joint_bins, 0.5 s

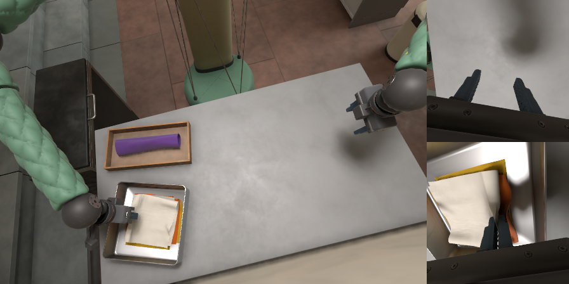R joints 92 48 -116 74 109 -59 35, 915 -438 55, 6 20 -98, -28 -94 -20, 4. L joints 101 46 -114 94 -78 79 -48, 809 299 171, -16 0 -99, 99 -2 -16, 60. Torso joints 718. Base. Camera 1028 -109 830, -36 -2 -93, 21 97 -10

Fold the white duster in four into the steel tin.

126 128 127 127 128 130 126 12 128 128 128 128 128 128 128 140 129 128 128 128
